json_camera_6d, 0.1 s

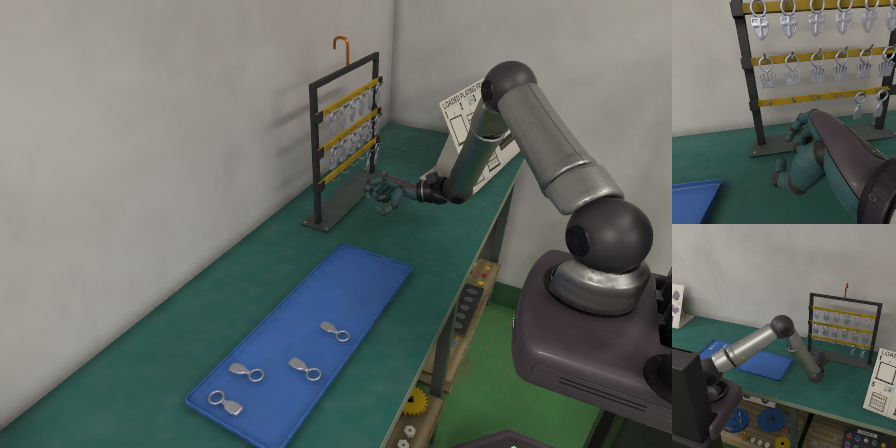R 91 -52 1277, -77 62 14, -52 -75 42, 15, tips 17 26 107, 18 68 107, 6 43 74, -10 40 66, -22 40 59. Base. Camera 1496, -1 -84 -54
{"arm": {"position": [0.091, -0.052, 1.277], "rotation": [-0.365, -0.250, -0.897, -0.516, -0.747, 0.418], "gripper": 0.015, "thumb": [0.017, 0.026, 0.107], "index": [0.018, 0.068, 0.107], "middle": [0.006, 0.043, 0.074], "ring": [-0.010, 0.040, 0.066], "little": [-0.022, 0.040, 0.059]}, "base": [0.000, 0.000, 0.000]}

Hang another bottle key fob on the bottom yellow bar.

{"arm": {"position": [0.071, -0.009, 1.212], "rotation": [-0.256, -0.029, -0.966, -0.731, -0.648, 0.213], "gripper": 0.015, "thumb": [0.017, 0.025, 0.107], "index": [0.018, 0.068, 0.107], "middle": [0.006, 0.044, 0.074], "ring": [-0.010, 0.040, 0.066], "little": [-0.021, 0.040, 0.059]}, "base": [0.000, 0.000, 0.000]}
